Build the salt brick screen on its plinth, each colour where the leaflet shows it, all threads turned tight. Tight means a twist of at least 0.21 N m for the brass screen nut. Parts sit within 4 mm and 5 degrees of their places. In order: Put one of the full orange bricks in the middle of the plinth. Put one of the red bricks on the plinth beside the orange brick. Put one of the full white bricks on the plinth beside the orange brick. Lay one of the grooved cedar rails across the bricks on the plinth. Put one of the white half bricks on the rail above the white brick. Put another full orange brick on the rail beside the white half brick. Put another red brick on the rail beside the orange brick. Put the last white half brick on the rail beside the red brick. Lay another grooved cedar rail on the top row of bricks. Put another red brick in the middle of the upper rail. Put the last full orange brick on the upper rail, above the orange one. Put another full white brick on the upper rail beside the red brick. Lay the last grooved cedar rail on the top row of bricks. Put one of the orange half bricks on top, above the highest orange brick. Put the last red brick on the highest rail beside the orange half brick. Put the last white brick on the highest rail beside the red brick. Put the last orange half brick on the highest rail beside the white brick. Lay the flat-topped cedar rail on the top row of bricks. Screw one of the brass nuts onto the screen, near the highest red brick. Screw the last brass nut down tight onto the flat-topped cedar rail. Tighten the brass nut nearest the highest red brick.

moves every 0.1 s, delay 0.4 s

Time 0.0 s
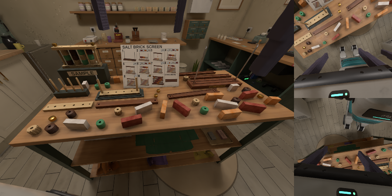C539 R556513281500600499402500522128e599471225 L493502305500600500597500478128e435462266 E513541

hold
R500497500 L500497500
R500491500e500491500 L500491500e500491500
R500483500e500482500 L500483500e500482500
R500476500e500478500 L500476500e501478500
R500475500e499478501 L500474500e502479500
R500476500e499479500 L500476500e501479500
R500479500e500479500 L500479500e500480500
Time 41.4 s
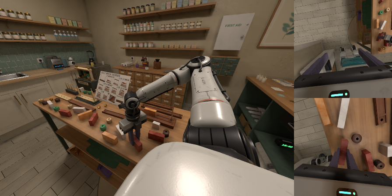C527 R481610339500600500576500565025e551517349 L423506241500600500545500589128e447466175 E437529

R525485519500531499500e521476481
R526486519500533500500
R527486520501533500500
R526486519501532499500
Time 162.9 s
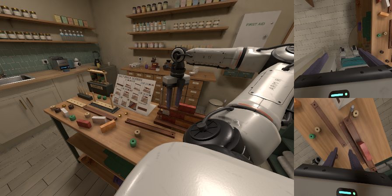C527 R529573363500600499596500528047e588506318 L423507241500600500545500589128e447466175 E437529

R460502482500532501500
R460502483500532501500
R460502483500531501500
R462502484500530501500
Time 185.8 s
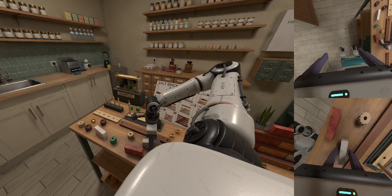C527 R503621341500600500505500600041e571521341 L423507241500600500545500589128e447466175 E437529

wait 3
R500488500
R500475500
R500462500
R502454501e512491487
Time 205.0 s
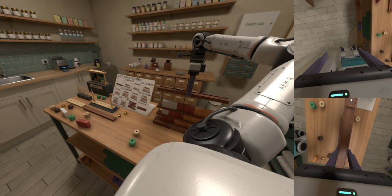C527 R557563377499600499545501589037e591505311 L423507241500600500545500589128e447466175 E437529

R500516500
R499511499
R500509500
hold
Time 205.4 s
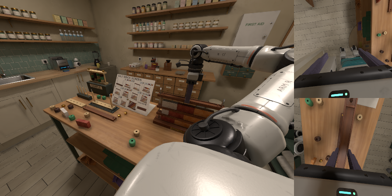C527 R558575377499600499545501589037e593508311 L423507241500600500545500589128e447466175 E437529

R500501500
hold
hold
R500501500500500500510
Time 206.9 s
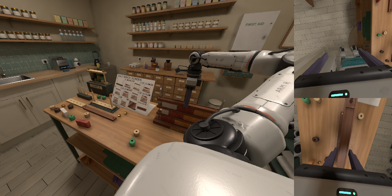C527 R557575377499600499545501589047e593508310 L423507241500600500545500589128e447466175 E437529

R460505471500505500500e498497500
R460508471499505500500e498500504
R464507474499504501500e499507509
R471505480500503501500e500510511
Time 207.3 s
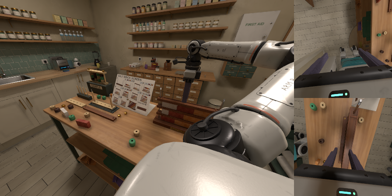C527 R545567368500600500549500587047e592504309 L423507241500600500545500589128e447466175 E437529

R482503487500502501500
R492502494
hold
hold
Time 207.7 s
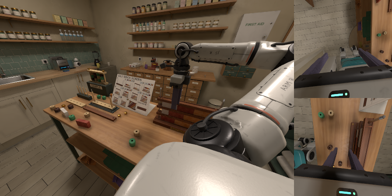C527 R532569358500600500554500584047e591506312 L423507241500600500545500589128e447466175 E437529

hold
B498500500
B490500500
B479500500
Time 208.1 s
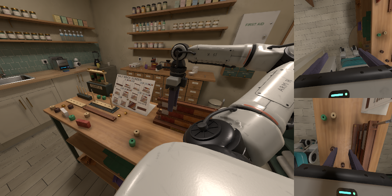C527 R530570357500600500554500584047e591506312 L423507241500600500545500589128e447466175 E437529

R502499499500500500500 B468500500
R503499499 B459500500
B450500500
B444500500
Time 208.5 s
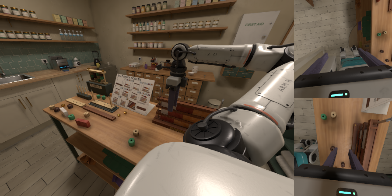C527 R530570357500600499554501584047e592506312 L423507241500600500545500589128e447466174 E437529

B439500500
B435500500
R500500500 B434500500
B435500500
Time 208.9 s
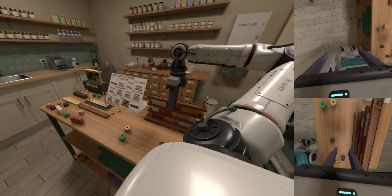C527 R530570357500600499554501584047e591506312 L423507241500600500545500589128e447466175 E437529

B437500500
B441500500
B447500500
B454500500
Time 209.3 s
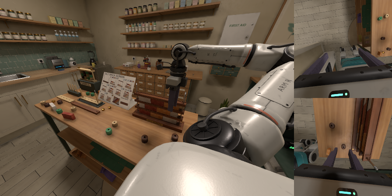C527 R530570357500600499554501584047e591506313 L423507241500600500545500589128e446466175 E437529

B463500500
B473500500
B484500500
hold
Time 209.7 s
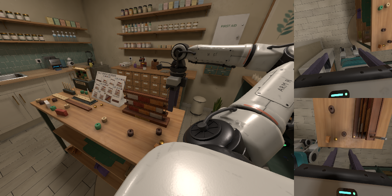C527 R530570357500600500554501584047e589506314 L423507241500600500545500589128e444466176 E437529

hold
hold
hold
hold
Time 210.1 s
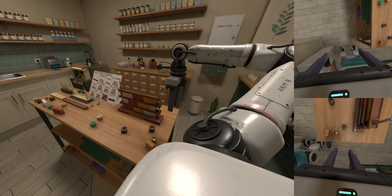C527 R530570357500600500554501584047e590506313 L423507241500600500545500589128e446466175 E437529

hold
hold
R492510495500501500500
R484520489500502500500
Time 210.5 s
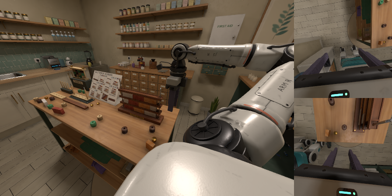C527 R530570357500600499554501584047e591506312 L423507241500600500545500589128e446466175 E437529

R476529484500503500500
R470534480500503500500
R468537478500503500500
R468538478500503500500
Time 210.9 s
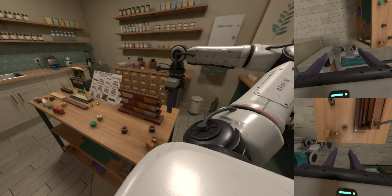C527 R527574355500600500556500583047e590506314 L423507241500600500545500589128e446466175 E437529

R469538479500504501500
R470536480500504501500
R475529483
R481521488500502501500
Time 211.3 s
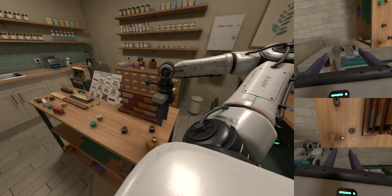C527 R512592344501600500560500580047e584508324 L423507241500600500545500589128e447466175 E437529

R490511494
R497504498
hold
hold
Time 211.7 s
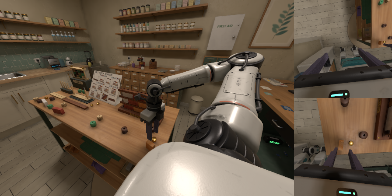C527 R503603338501600500563500578047e575514336 L423507241500600500545500589128e447466175 E437529

R500510500
R499522500
R499530500
R500531500
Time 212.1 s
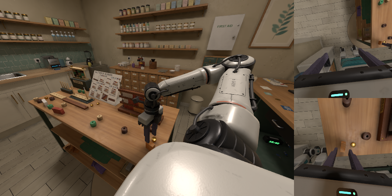C527 R502605338500600500563500577047e574515337 L423507241500600500545500589128e447466175 E437529

R500527500500500500500
R500520500
R500510500
R500503500
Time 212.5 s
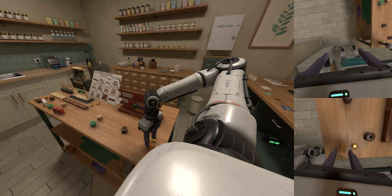C527 R502616337500600499563500577047e571519340 L423507241500600500545500589128e447466175 E437529

hold
R500500500500500500460
R500499500500500500460
R500499500500500500460
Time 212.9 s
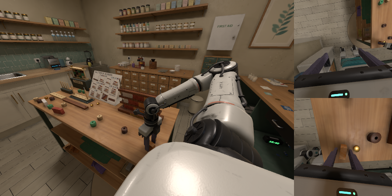C527 R502621337500600499563500577047e569521342 L423507241500600500545500589128e447466175 E437529

R500500500500500500461
hold
hold
hold
hold
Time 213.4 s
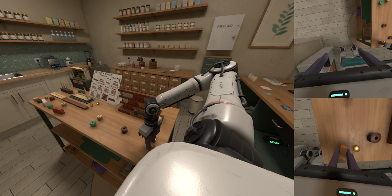C527 R502621337500600499563500577025e570521342 L423507241500600500545500589128e447466175 E437529

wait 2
R500488500
R500475500
R500463500e511490489
R501456503
R502456513500498500500
R503461525499497500500
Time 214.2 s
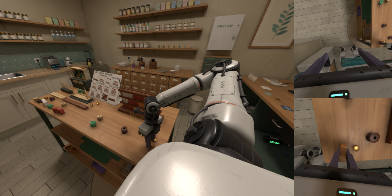C527 R502616337500600499563500577025e571519340 L423507241500600500545500589128e447466175 E437529

R503466534499497500500
R504469539500496499500
R505470541501496499500
R505471541501496500500
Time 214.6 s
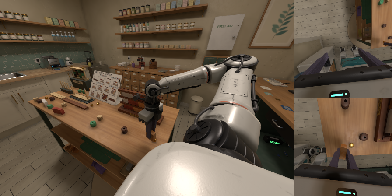C527 R503596345500600499561501579025e576514335 L423507241500600500545500589128e447466175 E437529

R505471541501496500500
R505471541501496500500
R505471541501496500500
R505471540501496499500e484505513
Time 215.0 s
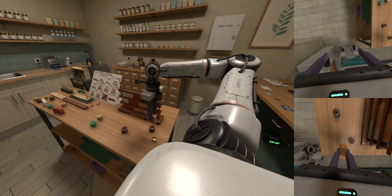C527 R505584360500600499557501582025e575515336 L423507241500600500545500589128e447466175 E437529

R505471540500497499500e481488508
R505471540500497500500e478472503
R503471539501496500500e476473502
R503472537502496500500e474478503
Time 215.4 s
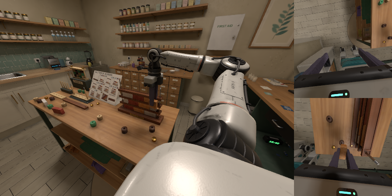C527 R507570380500600499551501586025e570518341 L423507241500600500545500589128e447466175 E437529

R503478531502497500500
R502483524501498500500
R501490513501499500500
hold
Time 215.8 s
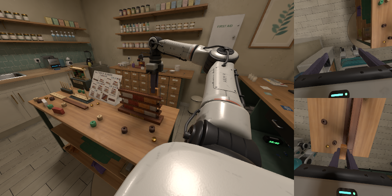C527 R509559395501600498547501588025e559508343 L423507241500600500545500589128e447466175 E437529

hold
hold
R500510500
R500520500
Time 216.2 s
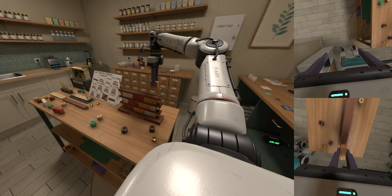C527 R509555401500600499545501589025e553504343 L423507241500600500545500589128e447466175 E437529

R500526500
R500526500
R499521500500501501500
R500515500
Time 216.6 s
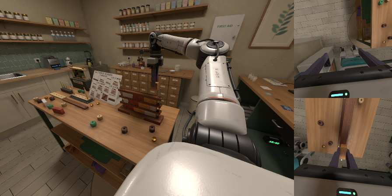C527 R509560401500600499545500589025e555506344 L423507241500600500545500589128e447466175 E437529

R500511500500500500500
R500508500
R500504500
hold
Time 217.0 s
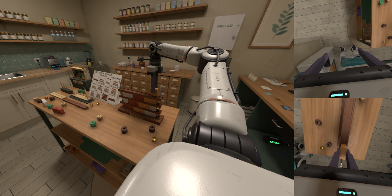C527 R509569401500600499546501589025e558511345 L423507241500600500545500589128e447466175 E437529

hold
R500502500500500500523
hold
hold
hold
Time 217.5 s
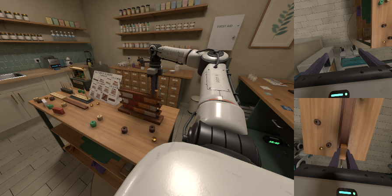C527 R509570401500600500545500589025e558512346 L423507241500600500545500589128e447466175 E437529

hold
hold
R500498500
R500489500
R500479499
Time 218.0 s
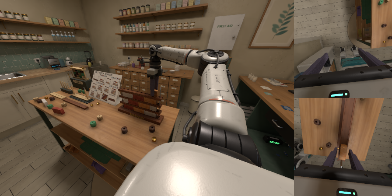C527 R509571401500600499545501589048e558513345 L423507241500600500545500589128e447466175 E437529

R497471494
R493469487500499500500
R488482475500497500500
R483498464500497500500
R480506459499497500500
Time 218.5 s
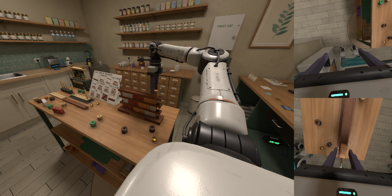C527 R509565401500600499545501589048e557508344 L423507241500600500545500589128e447466175 E437529

R480506458499496500500
R481506459499496500500
R482506463499497500500
R485504470499498500500
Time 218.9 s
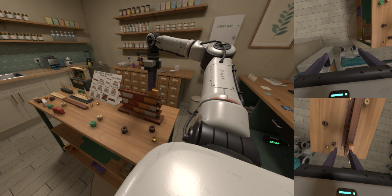C527 R503559389500600500542500591048e560507342 L423507241500600500545500589128e447466175 E437529

R489503477499498501500
R494502488
R498501496
hold
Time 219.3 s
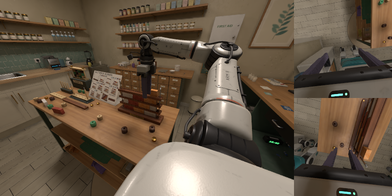C527 R495562371501600500537500593048e562506341 L423507241500600500545500589128e447466175 E437529

hold
B501500500
B503500500
B508500500
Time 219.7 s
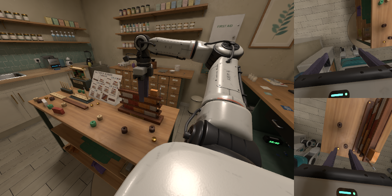C527 R493562367500600499536501593048e562506340 L423507241500600500545500589128e447466175 E437529

B515500500
B522500500
R499501501500500499500 B527500499
B532500499
B538500500
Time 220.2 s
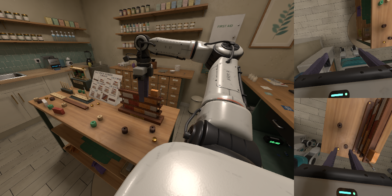C527 R493562367500600499536501593048e561506341 L423507241500600500545500589128e445466175 E437529

B543500500
B548500499
B552500499
B557500499
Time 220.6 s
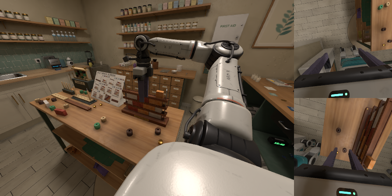C527 R493562367500600499536501593048e559506342 L423507241500600500545500589128e444466176 E437529

B560500499
B563500499
B566500500
B569500500
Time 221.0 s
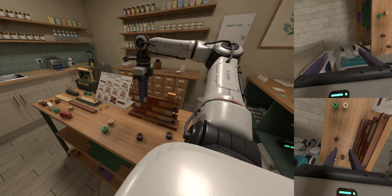C527 R493562367500600499536501593048e559506342 L423507241500600500545500589128e443466176 E437529

B570500499
B571500499
R500500500 B573500499
B573500499
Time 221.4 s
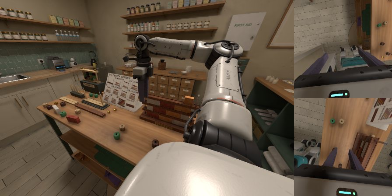C527 R493562367500600499536501593048e558506342 L423507241500600500545500589128e443466177 E437529

B573500499
B572500499
B570500499
B568500499
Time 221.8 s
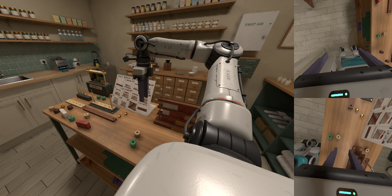C527 R493562367500600499536501593048e558506342 L423507241500600500545500589128e443466177 E437529

B567500499
B564500499
B561500499
B557500499
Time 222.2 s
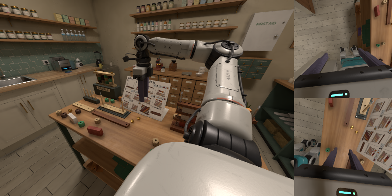C527 R493562367501600499536501593048e559506342 L423507241500600500545500589128e443466176 E437529

B553500500
B548500500
B543499499
B538499499
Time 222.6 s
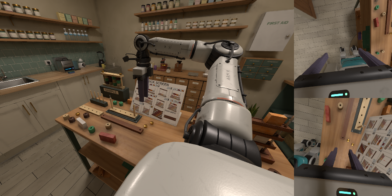C527 R493562367501600499536501593048e559506342 L423507241500600500545500589128e444466176 E437529

B533500500
B528501500
B522500500
B516500500
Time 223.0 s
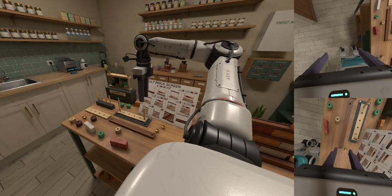C527 R493562367501600499536501593048e560506341 L423507241500600500545500589128e445466176 E437529

B510500500
hold
hold
hold
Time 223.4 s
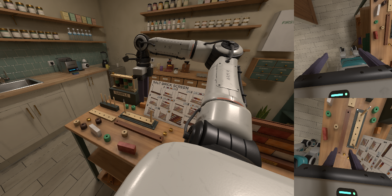C527 R493562367501600499536501593048e561506341 L423507241500600500545500589128e446466175 E437529

hold
hold
hold
hold
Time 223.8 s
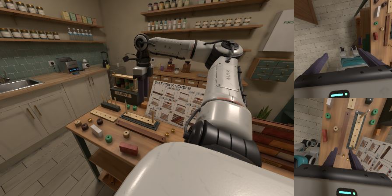C527 R493562367500600499536501593048e561506341 L423507241500600500545500589128e446466175 E437529

R496509492500499500500
R490520484
R486529477500498500500
R484534473500497500500
